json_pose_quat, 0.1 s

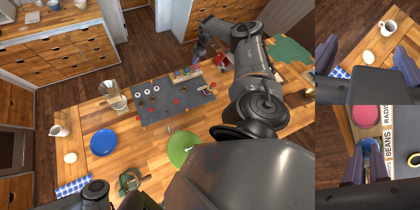R 323 -770 1087, 0 0 -100, -85 53 0, 13. L 612 440 1362, 71 0 -70, 0 -100 0, 94. Base. Head -54 69. Camera 192 -46 1769, 21 -30 -93, -81 -58 0
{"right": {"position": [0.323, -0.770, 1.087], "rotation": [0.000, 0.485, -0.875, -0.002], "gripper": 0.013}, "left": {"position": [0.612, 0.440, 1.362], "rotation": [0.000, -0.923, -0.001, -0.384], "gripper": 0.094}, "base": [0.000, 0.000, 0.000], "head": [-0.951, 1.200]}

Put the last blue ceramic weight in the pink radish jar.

{"right": {"position": [0.301, -0.799, 1.085], "rotation": [0.003, 0.476, -0.879, -0.002], "gripper": 0.009}, "left": {"position": [0.613, 0.441, 1.362]}, "head": [-0.948, 1.200]}
